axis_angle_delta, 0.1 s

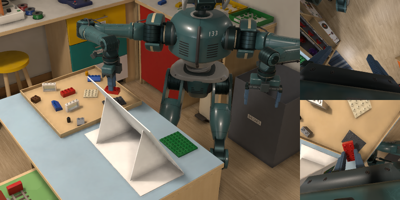R 342 -353 109, 0 -1 -100, -100 7 0, 25. L 393 282 132, 0 0 -100, 0 100 0, 110. Base. Camera 1854 99 1079, -82 -15 -55, -18 98 0

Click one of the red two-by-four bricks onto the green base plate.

right position: 1.9 4.2 -0.2; rotation: 0.04 -0.01 1.00 14.9; gripper: 0.0
left position: 0.0 0.0 0.0
base: 0.0 0.0 0.0
